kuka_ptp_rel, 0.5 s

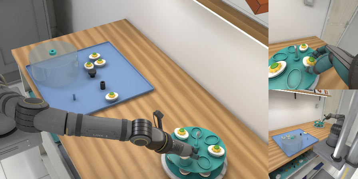R joints 80 76 68 54 -52 33 32, 545 -453 115, 48 31 -82, 54 -84 -1, 32, tips 13 16 105, 20 61 105, 5 61 106. Torso joints 587. Base. Camera 12 -1044 1021, 38 67 -64, 87 -50 0

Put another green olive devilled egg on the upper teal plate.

PTP_REL {A1 -0.31, A2 0.42, A3 0.09, A4 -0.92, A5 0.33, A6 0.27, A7 -0.76}
GRIP(28.7)
